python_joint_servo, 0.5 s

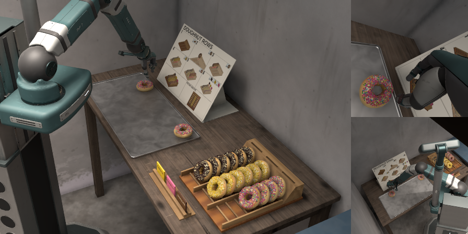R joints -79 63 84 -8 -4, 171 661 878, 5 6 -100, 13 99 7, 20, tips 15 22 124, 15 71 126, 6 43 74. Torso joints 753. Base. Camera 836 -1047 1903, -25 78 -57, 95 31 1
arm.servo_j([-1.385, 1.102, 1.468, -0.144, -0.066])
arm.gripper.move(0.020)
arm.move_thumb(0.015, 0.022, 0.124)
arm.move_index(0.015, 0.071, 0.126)
arm.move_middle(0.006, 0.043, 0.074)
torso.move(0.753)
base.move(0.000, 0.000, 0.000)

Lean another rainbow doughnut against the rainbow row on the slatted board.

arm.servo_j([-1.432, 1.155, 1.338, -0.051, -0.109])
arm.move_middle(0.007, 0.043, 0.074)
base.move(0.000, 0.000, 0.001)
